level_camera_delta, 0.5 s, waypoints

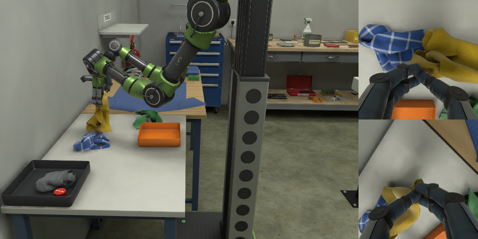R -398 507 1684, -8 100 0, 71 6 70, 0, tips 0 -5 145, 12 4 147, -12 5 147. L -380 513 1501, -8 100 0, 7 1 100, 0, tips 0 5 144, 12 -5 145, -12 -3 147. Base. Camera 686, 0 37 93, 100 -1 0

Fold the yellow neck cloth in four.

R500430460500500516501t500519489i500483492m500483491 L480430450501496516500t500481489i500513494m500516492 B500500500
